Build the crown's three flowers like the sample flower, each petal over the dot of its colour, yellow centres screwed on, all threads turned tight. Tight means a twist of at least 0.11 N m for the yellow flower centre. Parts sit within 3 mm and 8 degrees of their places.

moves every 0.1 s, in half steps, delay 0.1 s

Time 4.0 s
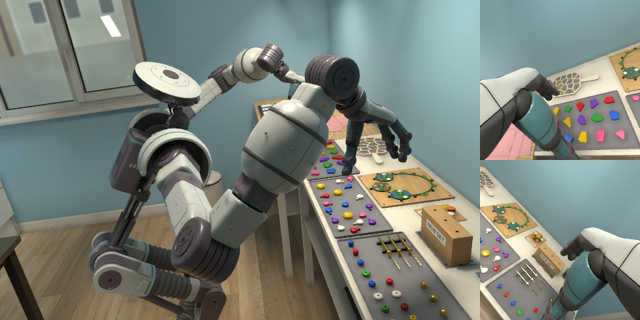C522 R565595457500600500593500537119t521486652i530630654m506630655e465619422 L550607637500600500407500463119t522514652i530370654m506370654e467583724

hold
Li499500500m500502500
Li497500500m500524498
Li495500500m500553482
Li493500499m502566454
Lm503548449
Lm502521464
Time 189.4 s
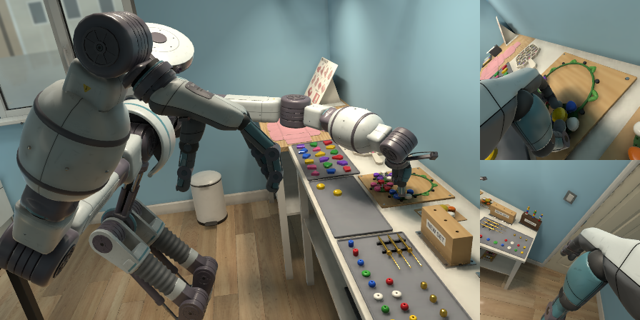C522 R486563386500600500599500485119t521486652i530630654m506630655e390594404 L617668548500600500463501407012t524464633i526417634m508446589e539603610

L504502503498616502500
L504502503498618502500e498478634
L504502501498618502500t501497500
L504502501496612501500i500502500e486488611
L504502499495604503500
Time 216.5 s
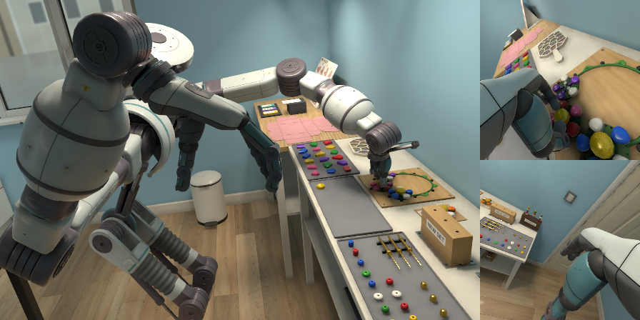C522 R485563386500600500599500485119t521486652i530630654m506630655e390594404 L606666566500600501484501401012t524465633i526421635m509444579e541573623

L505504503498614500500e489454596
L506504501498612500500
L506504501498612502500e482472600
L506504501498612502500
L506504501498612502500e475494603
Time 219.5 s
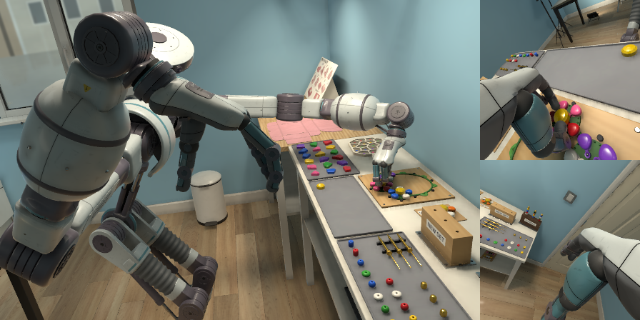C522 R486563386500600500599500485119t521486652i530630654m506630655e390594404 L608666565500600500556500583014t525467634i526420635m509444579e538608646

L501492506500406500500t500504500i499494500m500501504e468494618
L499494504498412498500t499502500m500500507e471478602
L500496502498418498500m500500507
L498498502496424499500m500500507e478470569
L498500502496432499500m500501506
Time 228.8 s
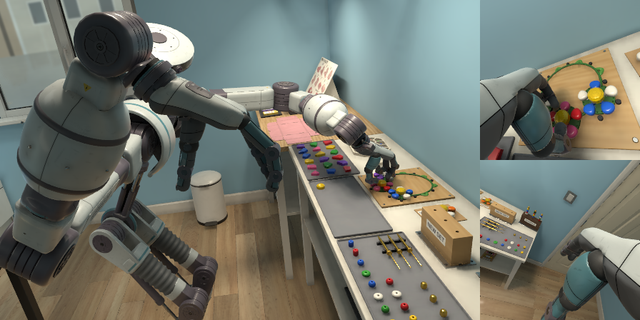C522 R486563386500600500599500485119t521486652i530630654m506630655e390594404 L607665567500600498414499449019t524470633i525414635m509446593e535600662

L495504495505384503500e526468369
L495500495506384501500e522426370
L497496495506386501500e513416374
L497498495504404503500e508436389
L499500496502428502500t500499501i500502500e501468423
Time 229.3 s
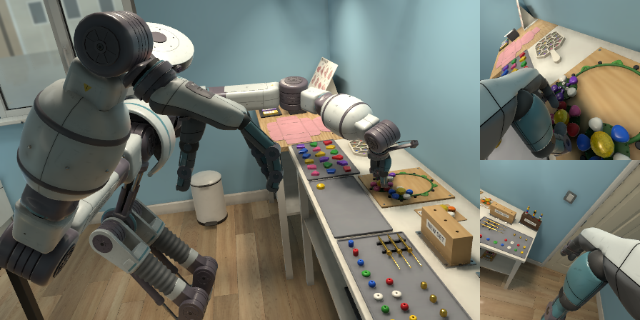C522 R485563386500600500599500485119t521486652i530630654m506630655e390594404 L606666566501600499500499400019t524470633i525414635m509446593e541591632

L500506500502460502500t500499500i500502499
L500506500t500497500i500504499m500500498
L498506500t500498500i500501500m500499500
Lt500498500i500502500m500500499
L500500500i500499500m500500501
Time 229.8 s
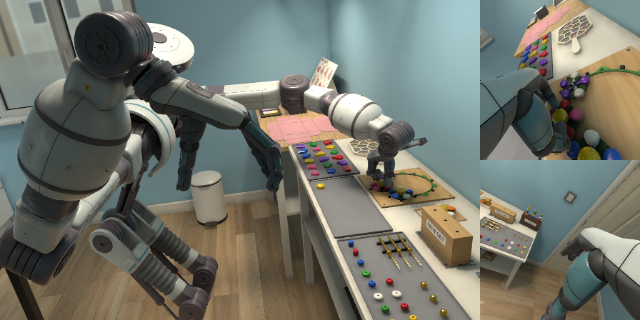C522 R486563386500600500599500485119t521486652i530630654m506630655e390594404 L606667566500600500525500403016t524467633i526417635m509445592e541587621

Li500499500
Lt500501500
hold
Li500501500
Li501505500
L500502498
L500502498500502500500i501505500
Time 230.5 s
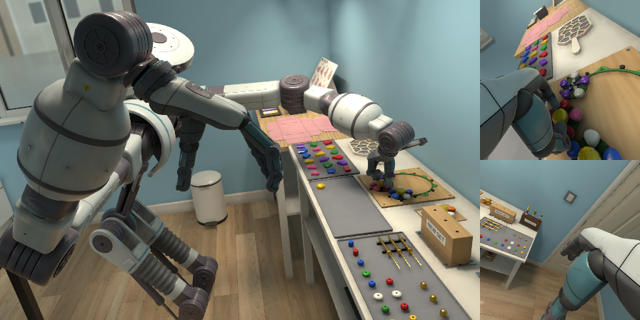C522 R486563386500600500599500485119t521486652i530630654m506630655e390594404 L606667566500600500524500403015t524468633i526418635m509446593e541587621

L500502498500510500500t500499500i500501500
L500502500500524500500t500496499i500502499m500500498
L502502500500542500500m500500496e501476527
L502502502500572500500t500496499i500503499
L501502504500598500500m500500496e497452577
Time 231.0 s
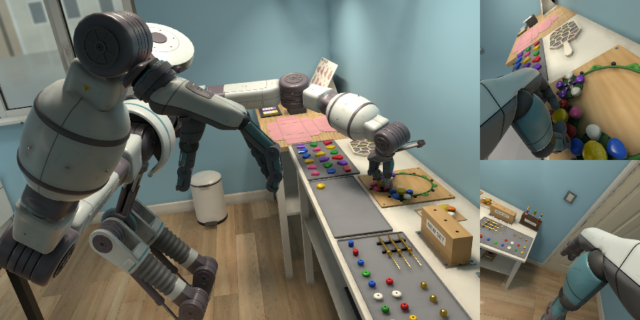C522 R486563386500600500599500485119t521486652i530630654m506630655e390594404 L606668566500600500508500400013t524466633i526420635m509446591e541585624

L503502505498610502500m500500497
L503502505498612502500i501504499m500500497e488454602
L504504503498612502500
L504504503498612502500e478470612
L504504503496614501500
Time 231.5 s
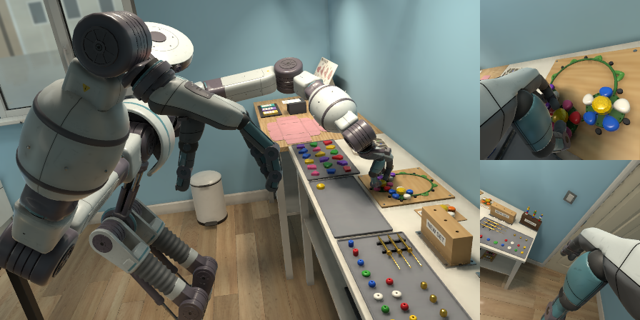C522 R485563386500600500599500485119t521486652i530630654m506630655e390594404 L607667566499600501423500437012t524466633i526420635m509445586e539574646

L504502501496612501500e471490606
L504502501496604501500
L504504501496596501500e476496567
L504504501496582501500e484484538
L504504499496564501500
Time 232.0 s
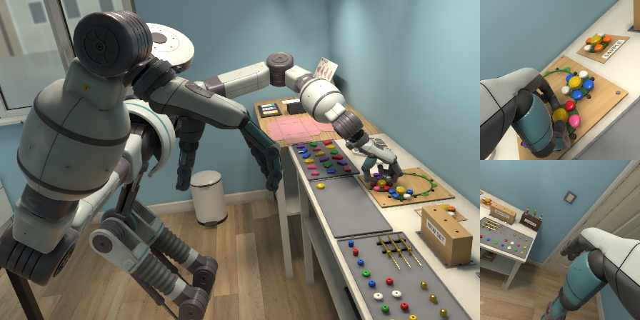C522 R485563386500600500599500485119t521486652i530630654m506630655e390594404 L607667566499600501404499528012t525465633i526419635m509446586e533571669

L504504499498552502500
Re500498500 L504504501498548502500e498508512
L504504501498548502500
L504504499498550502500e498552518
L502504498498550502500e497586524
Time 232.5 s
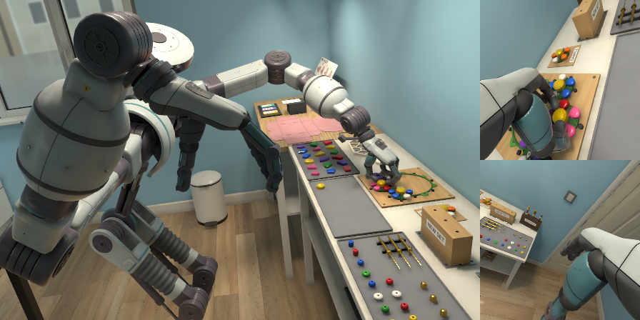C522 R485563386500600500599500485119t521486652i530630654m506630655e390594404 L608667566500600501430499572012t524465633i526420635m509446586e531570673

L502504498498550502500e499598516
L502506498500550502500e500598502
L502504498500554502500e503602486
L502504498500564502500e504606468
L503504496498574502500e509604445
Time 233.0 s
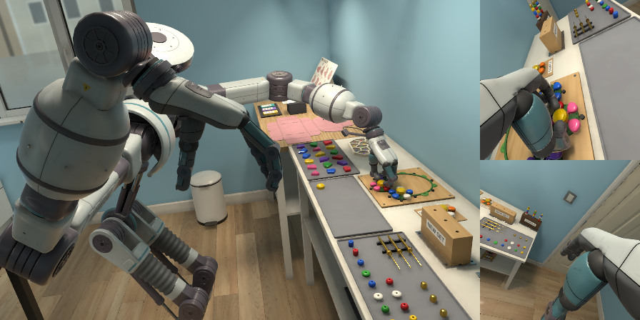C522 R485563386500600500599500485119t521486652i530630654m506630655e389594404 L608667566501600501471499596012t525466633i526420635m509446586e531593675

L501504496499584504500e516596411
L501506496501596504500e522568380
L499506496501596504500
L497506495501578504500
L498504498502554502500t499498499i500502499m500500499
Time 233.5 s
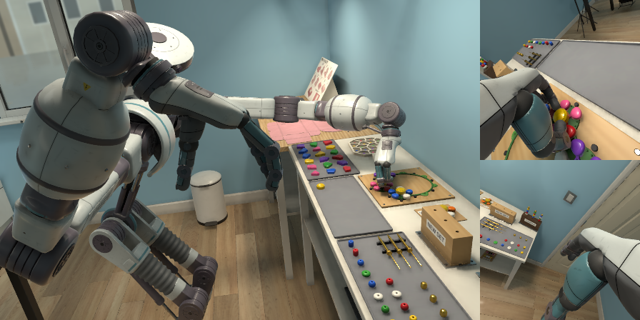C522 R485563386500600500599500485119t521486652i530630654m506630655e390594404 L608667565501600499546500589012t525465633i526420635m509446586e535612653

L498504500502532502500t500499500i500501500m500500499
L500502500504510503500t500501500i500499500m500500501
L500498500504488503500m500500501
L502496500502462500500t500502500i500499500
L501494504500428498500t500502500i500498500e480510602
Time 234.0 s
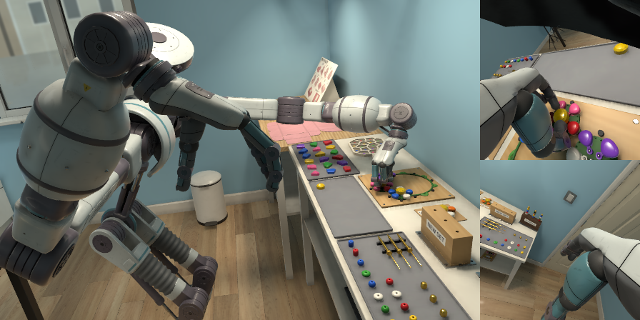C522 R486563386500600500599500485119t521486652i530630654m506630655e390594404 L608667565500600500565500576013t525466633i526419635m509446586e538611643

L501492506500404498500t500504500i499495500m500500503
L499492506498402500500t500502500m500500505e471476623
L499496504496408499500m500500505e476434607
L500496502496418499500m500500504e481426586
L498500502496428499500
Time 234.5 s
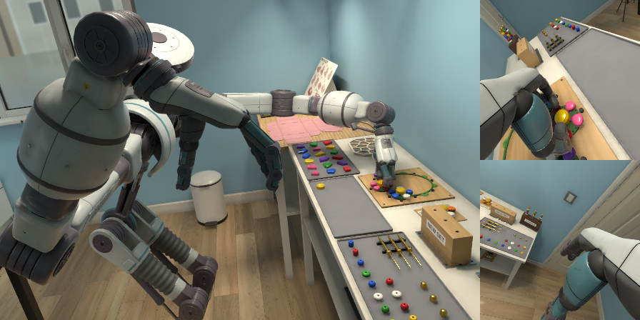C522 R485563386500600500599500485119t521486652i530630654m506630655e390594404 L609665566500600502496498600019t525470633i525414635m509446590e532605669

L498502502498434500500
L499498504498436498500e490460531
L499498504498438498500e494450521
L498498502498440498500
L498500500500440500500e502472498
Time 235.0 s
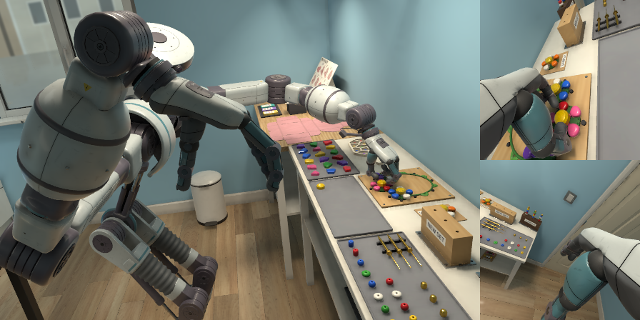C522 R486563386500600500599500485119t521486652i530630654m506630655e390594404 L608665566500600500439499579019t525469633i525414635m509446592e529593679

L498502500500438500500
L500500502500432498500
L500500502502426498500e511500474
L498498500502418498500
L496500499502406498500e528502432
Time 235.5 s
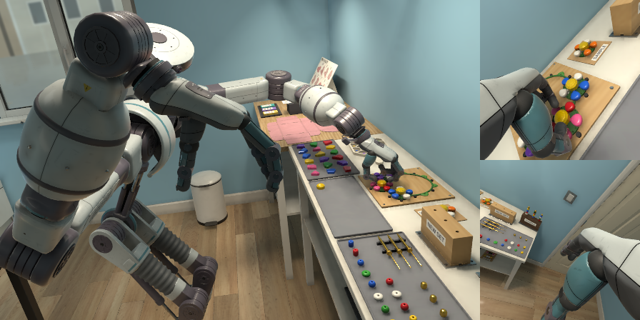C522 R486563386500600500599500485119t521486652i530630654m506630655e390594404 L608665567499600499405499531019t525469633i525414635m509446592e530590677

L496502499504396499500
L498500498504390499500e533512396
L496502497504388501500
L495502497504386501500e526522381
L495504497506386501500e520506378
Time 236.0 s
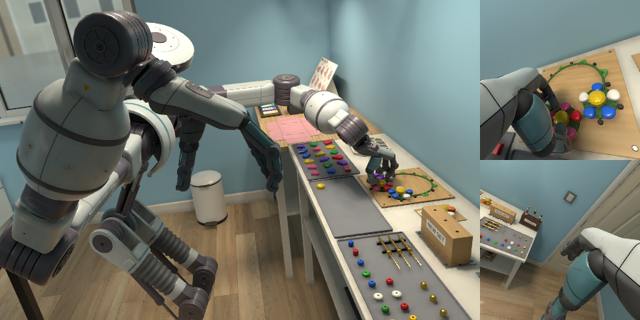C522 R486563386500600500599500485119t521486652i530630654m506630655e390594404 L607665567500600498418499443019t525469633i525414635m509446592e537593656

L495502495505388503500e517470375
L495500495505398503500e511448382
L497500495504416501500e507460402
L499502496504442501500
L498508500502472502500t499498500i500502500
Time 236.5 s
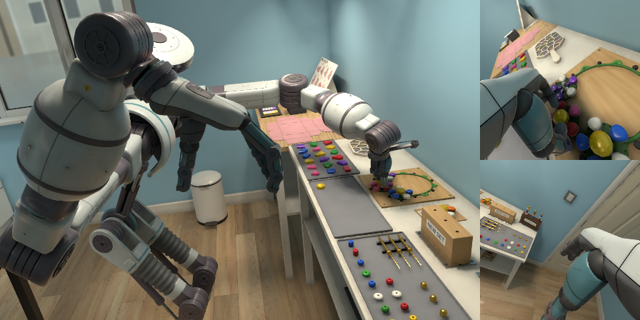C522 R486563386500600500599500485119t521486652i530630654m506630655e390594404 L606666566501600499497499400019t525469633i525414635m509446592e541587629

L500510500t499499500i500501500
Lt500499500
L498500500t500497499i500503499m500500498
Lt500501500i500501500m500500501
Lt500498500i500502500m500500499
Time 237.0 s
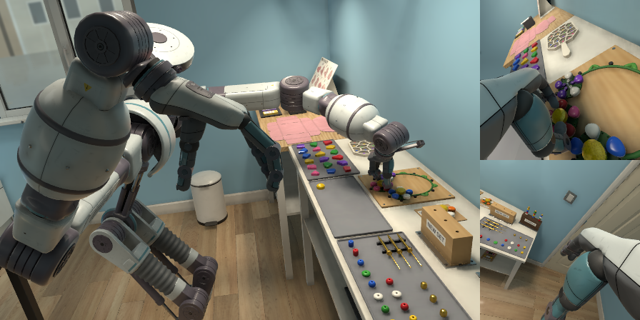C522 R486563386500600500599500485119t521486652i530630654m506630655e390594404 L606668566500600500510500400016t524468633i525416635m509446592e541589625

Lt500500501i500499501m500500501
hold
Lt500499500i500503500m500500501
L500502500t500495500i501505500
Li501505500
Lt500501500i500501500
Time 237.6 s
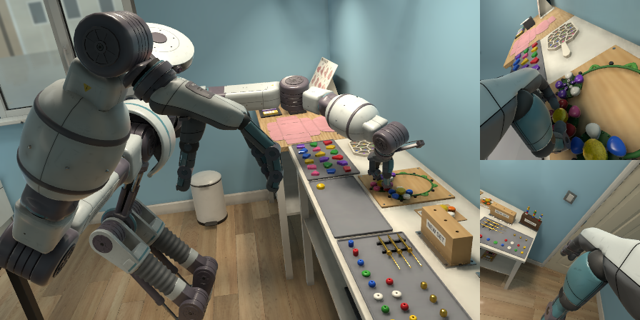C522 R486563386500600500599500485119t521486652i530630654m506630655e390594404 L606668566500600500509500400013t524466633i526418635m509446593e541589625

Lt500498498i500503498m500500499
Lm500500496
Li501504499
L500500500500504500500t500497499m500500496
L502500500500516500500m500500497
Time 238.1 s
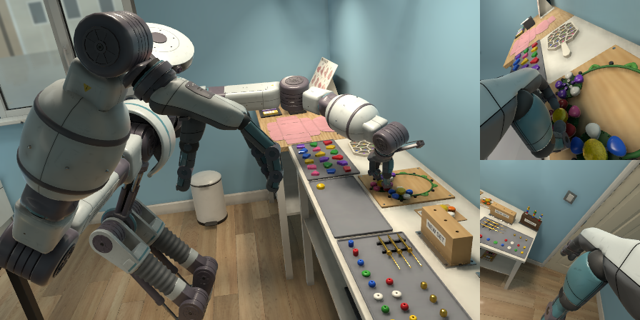C522 R486563386500600500599500485119t521486652i530630654m506630655e390594404 L606668566500600500509500400012t524465633i526419635m509446589e541589625

L502502500500532500500m500500497e501468515
L502502502500556500500e499444535
L504502503500590502500e498440563
L503504505498612502500
L503502505498620502500
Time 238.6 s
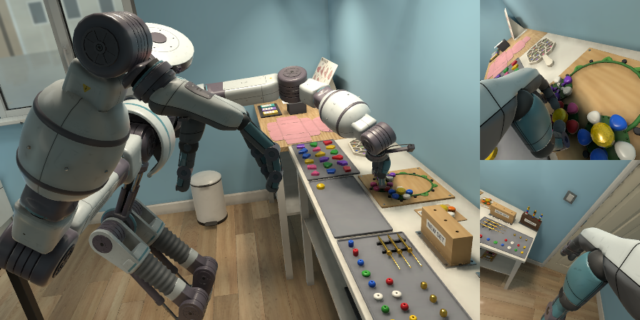C522 R485563386500600500599500485119t521486652i530630654m506630655e390594404 L606667566500600501468501405012t523465632i526419636m509446586e541580633

L505502503498622502500
L506504501498622502500e474484617
L506502501496616501500e469484612
L506502501496608501500
L504504501496598501500e474502578
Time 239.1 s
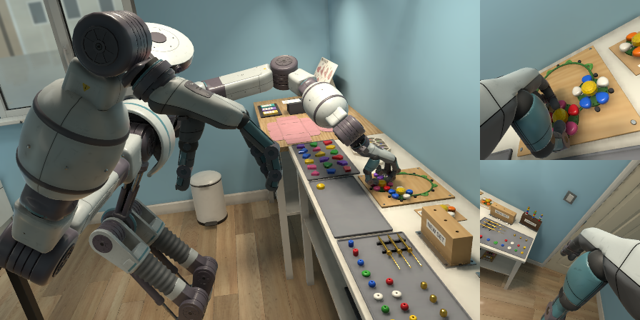C522 R485563386500600500599499485119t521486652i530630654m506630655e390594404 L607667567499600501401499485012t524465633i526419636m509446586e536573661

L504502499496582499500
L504502499496566499500
L504504499496558501500e492500521
L504504499497556504500
L504504499498554502500t501498500i500504498
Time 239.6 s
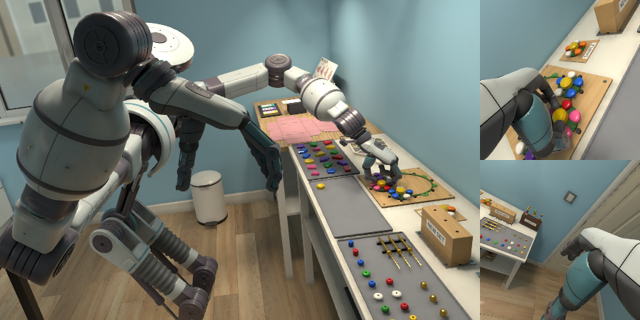C522 R485563386500600500599500485119t521486652i530630654m506630655e390594404 L608667566500600501416500554012t524465632i526419636m509446586e531573674

L504502499498552502500
L504504499498550502500e500554510
L503504496498550502500e500578508
L503504496498550502500e499598504
L502504498500556502500e500614492
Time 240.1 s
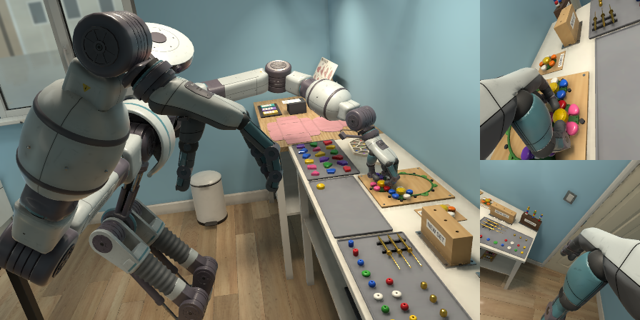C522 R485563386500600500599500485119t521486652i530630654m506630655e390594404 L608667566501600501450500587012t525465633i526420635m509446586e531582676

L502504498500566502500e504616468
L503504496499572504500e509608443
L501504496499580504500e515596417
L498506498499592504500
L498506498501596504500
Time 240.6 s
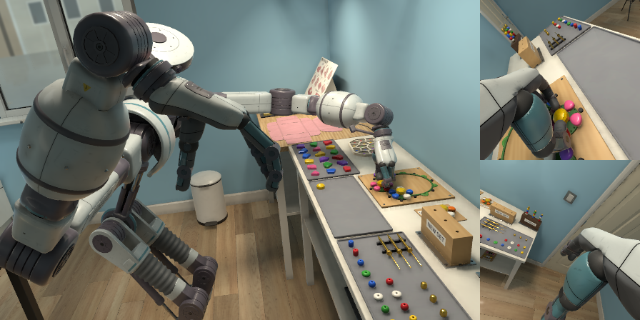C522 R485563386500600500599500485119t521486652i530630654m506630655e390594404 L608667565501600500509500600012t525466633i526420635m509446586e532609666

L499504496502584502500t500497499m500500498
L499504496502564502500t500498499i500502499m500500499
L498502498502538502500t500499500i500501500
L500500500t500501500i500499500m500500501
L500498502502492502500
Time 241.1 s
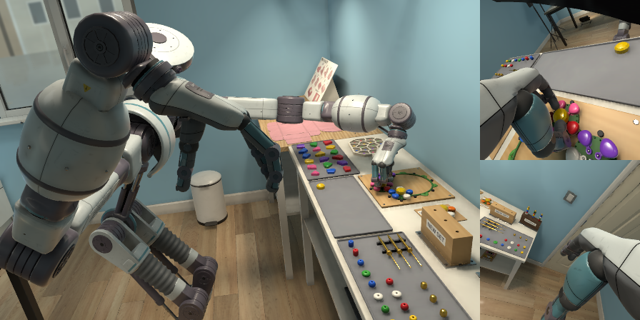C522 R486563386500600500599500485119t521486652i530630654m506630655e390594404 L608667565501600499567500574012t525465633i526420635m509446585e538610643

L502494502502468500500t500502500i500499500
L502492502502434500500t500503500i500497500m500500502e480508588
L501490504500408500500t499503500i499495500m500500505e472508619
L501492506498402500500m500500506e467494622
L499496504496406497500e474454611
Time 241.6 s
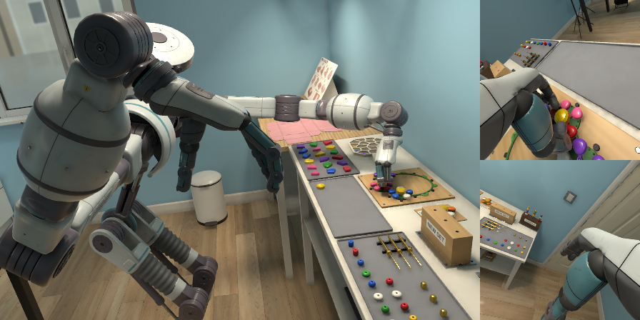C522 R486563386500600500599500485119t521486652i530630654m506630655e390594404 L609666565500600502533498595017t525468633i526416635m509446587e535611657

L500496502496414497500m500500503e482420590
L498498502496426499500
L498500502496434499500
L500500502498438500500e490462531
L499500504498438498500e496446518
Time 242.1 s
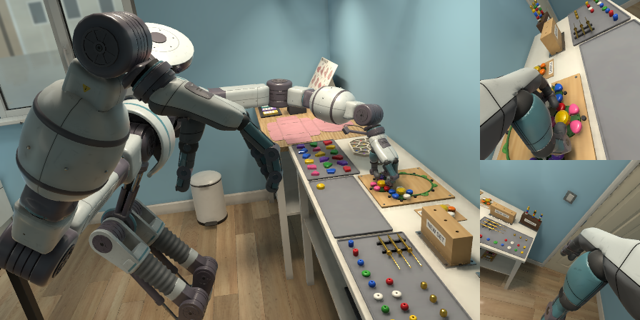C522 R485563386500600500599500485119t521486652i530630654m506630655e389594404 L608665566499600501461499592019t524469633i525414635m509446593e530598677

L498498502498440498500
L498500502500442498500e502468500
L498500502500442498500
L498500500500436498500
L498500502500428500500e511498476
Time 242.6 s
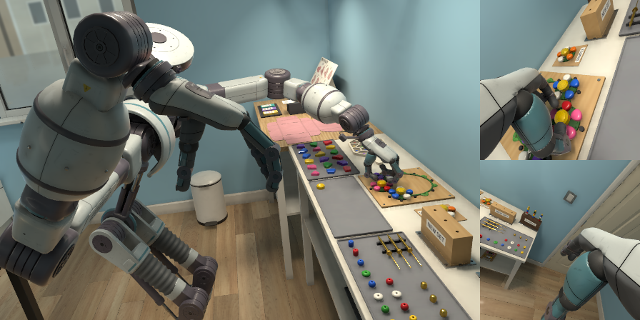C522 R485563386500600500599500485119t521486652i530630654m506630655e390594404 L608665566500600500419500559019t524469633i525414635m509446593e529588679

L498500502502420500500
L498498500502410498500e524502442
L498500498502398498500
L496500497504390499500e535508399
L496502497504386501500
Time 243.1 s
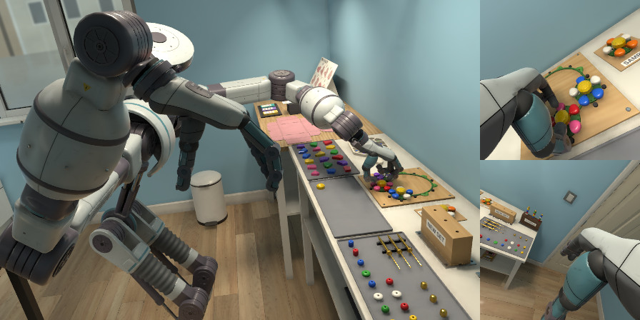C522 R485563386500600500599500485119t521486652i530630654m506630655e390594404 L607665567500600498401499486019t524469633i525414635m509446593e534589668

L496500497504382501500e529520377
L495502497506382501500e524516370
L493502495505382503500e518478367
L493502493505382503500e511446365
L499494494504394501500e507460381
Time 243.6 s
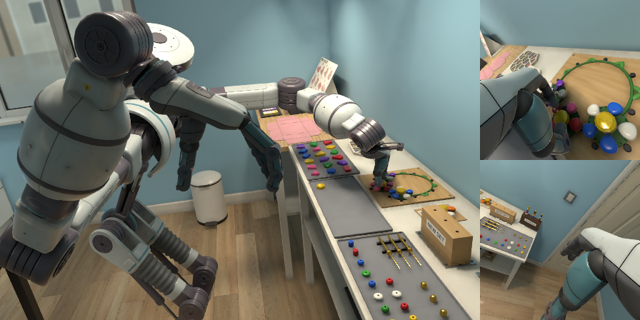C522 R486563386500600500599500485119t521486652i530630654m506630655e390594404 L606667566500600498463498407019t524469633i525414635m509446593e541592639

L499500496504414503500e499490412
L498508500502442502500e499502443
L500506500t500498500i500502500m500500499e500498469
L498508500502494502500t500499500i500501500m500500501e499500485
Lm499500500e500500492
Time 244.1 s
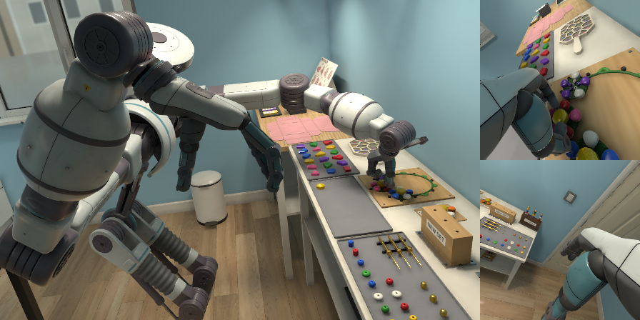C522 R486563386500600500599500485119t521486652i530630654m506630655e390594404 L606667566500600500528500404018t524469633i525414635m509446593e541587620

Lt500497499i500503499m500500498
Lt500501500i500500501m500499500
Lt500498500i500502500m500500499
Lt500500501i500500501m500500501
Lt500499500i500502499
Lt500499500i500503500m500500501
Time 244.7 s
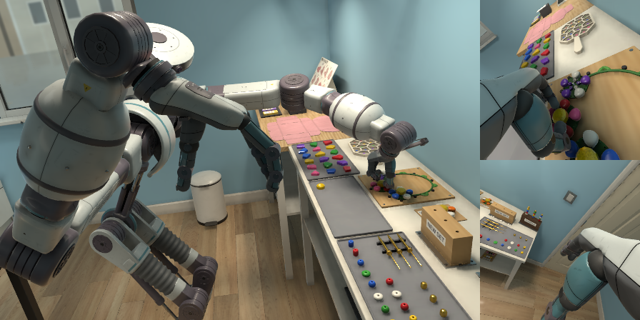C522 R486563386500600500599500485119t521486652i530630654m506630655e390594404 L606668565499600500528500404015t524467633i526417635m508446592e541586619

Lt500496500i501505500
hold
Lt500501500i500501500
L502502500t500498499i500503499m500500499
Li500503498m500500497
L500502500500502500500t500497499m500500496
L500502500500506500500i501504499m500500496
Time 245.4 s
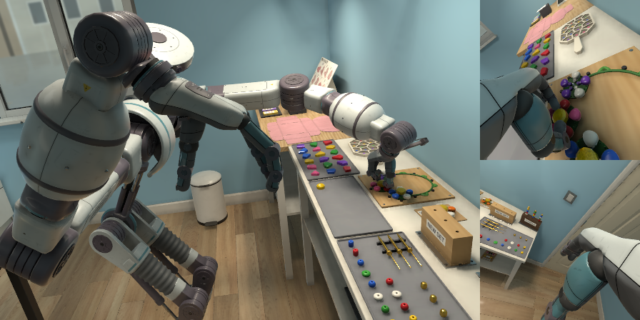C522 R485563386500600500599500485119t521486652i530630654m506630655e390594404 L606667565499600500528500404012t524466633i526419635m508446591e541587619

L500502500500516500500t500497499
L500502500500530500500
L502502500498554500500
L502504502498582500500e500458563
L503504505500600500500
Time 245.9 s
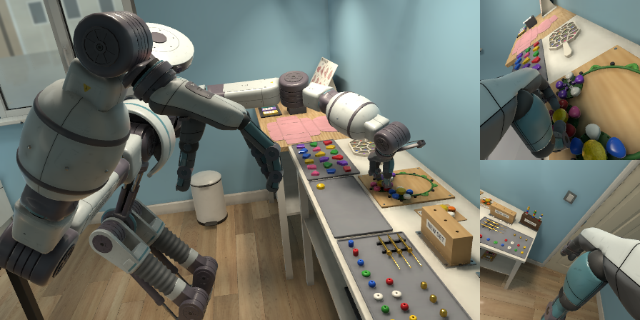C522 R485563386500600500599500485119t521486652i530630654m506630655e390594404 L606667566500600500505500400012t524465633i526420635m508446588e541584624

L503504505500606502500e493452588
L504504503498608502500
L504504503498608502500e483464605
L505504503498608502500
L505504503498608502500e475482605
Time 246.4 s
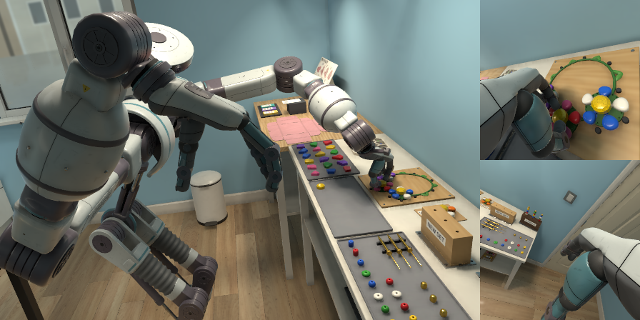C522 R485563386500600500599500485119t521486652i530630654m506630655e390594404 L607667566500600501422500438012t523465633i526420635m508446588e539572646

L506504501498604502500
L504504501496600501500e475500585
L504504501496592501500
L504504501496576501500e484486542
L504504501498564502500
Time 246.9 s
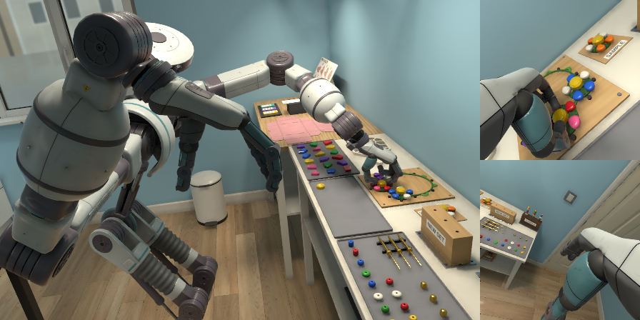C522 R485563386500600500599500485119t521486652i530630654m506630655e390594404 L607667566500600501403500525012t524466633i526420635m508446588e533570668

L502504498498558502500e496490511
L504504499498554502500
L504504499498550502500t501496499i500503499m500500499
L504504499498548502500e497556524
L504504499497548504500e499588524
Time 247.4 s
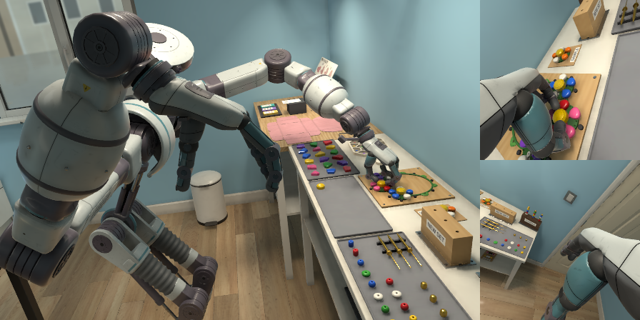C522 R485563386500600500599500485119t521486652i530630654m506630655e390594404 L608667566501600501430500571012t524466633i526420635m508446587e531569672

L502504498497550504500e498606520
L502504498500556502500e499616506
L502504498500560502500e500620488
L502506498499562504500
L500506498499564504500t500494498i501504499m500500498
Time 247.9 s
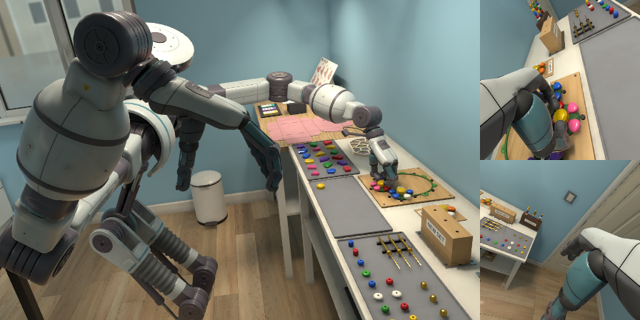C522 R485563386500600500599500485119t521486652i530630654m506630655e389594404 L608667565501600501471500596012t525466634i526420635m508446587e531594675

L498506498500558502500
L498506498500548502500
L498506500500534502500
L498506500502522502500t500494497i501506498m500500498
L498506500502512502500
